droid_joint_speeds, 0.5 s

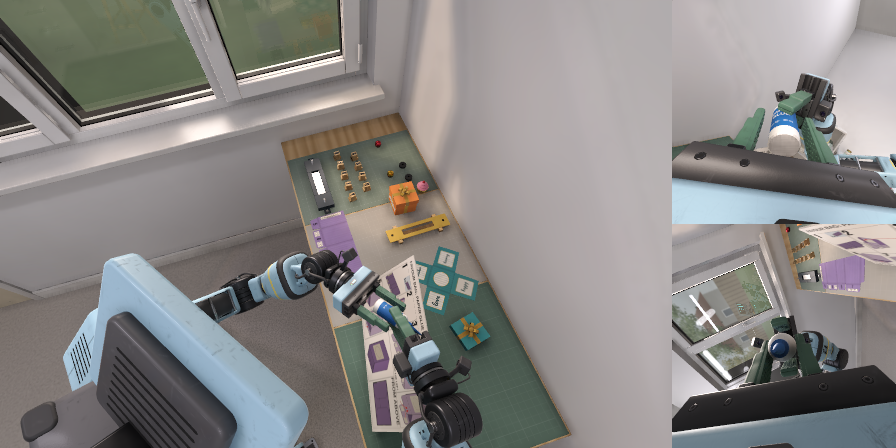R joints 65 13 -17 107 -102 79 76, 509 -24 410, 22 93 -28, -20 -24 -95, 31. L joints 54 14 -25 108 -90 45 -23, 509 -15 407, 26 -95 17, -94 -21 26, 52. Torso joints 471. Base. Camera 342 -118 1142, 24 42 -87, 81 -58 -6

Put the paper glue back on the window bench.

[0.02, 0.07, 0.08, -0.06, 0.11, 0.05, -0.07, 0.76, -0.09, 0.12, 0.10, 0.09, 0.13, 0.05, -0.05, 0.52, 0.000, 0.000, 0.000, 0.000]
